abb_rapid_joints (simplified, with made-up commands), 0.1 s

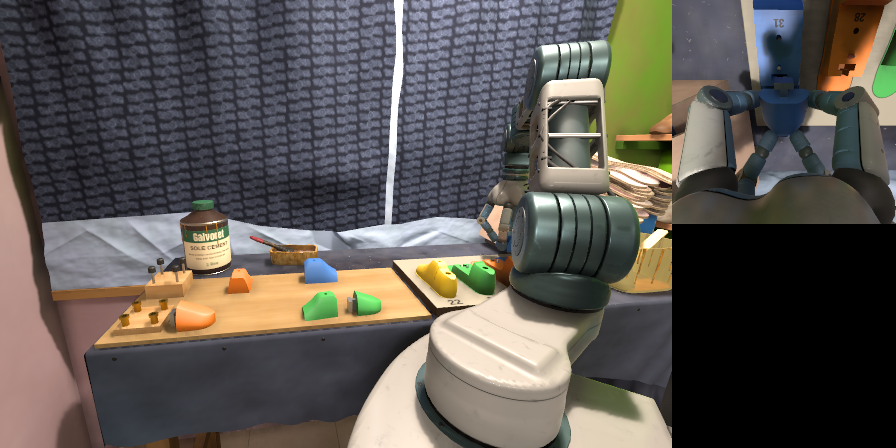R joints 111 -32 26 89 0 66 -75, 82 -567 79, 0 1 -100, 100 -7 0, 56, tips 0 -50 157, 50 0 158, 0 25 152, -25 0 152. Torso joints 446. Base. Camera 55 339 324, 51 -82 -25, -85 -53 1
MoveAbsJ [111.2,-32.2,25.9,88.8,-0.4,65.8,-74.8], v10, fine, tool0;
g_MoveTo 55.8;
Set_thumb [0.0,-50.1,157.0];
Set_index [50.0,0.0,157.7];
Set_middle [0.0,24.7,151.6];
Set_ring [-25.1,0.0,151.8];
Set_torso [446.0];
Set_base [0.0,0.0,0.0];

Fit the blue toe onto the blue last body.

MoveAbsJ [111.3,-32.0,26.7,88.3,0.0,65.0,-75.7], v80, fine, tool0;
g_MoveTo 40.8;
Set_thumb [0.0,-31.6,153.1];
Set_index [21.5,-2.0,149.7];
Set_middle [3.0,23.4,151.3];
Set_ring [-23.0,-2.0,150.8];
Set_base [0.2,0.0,0.0];
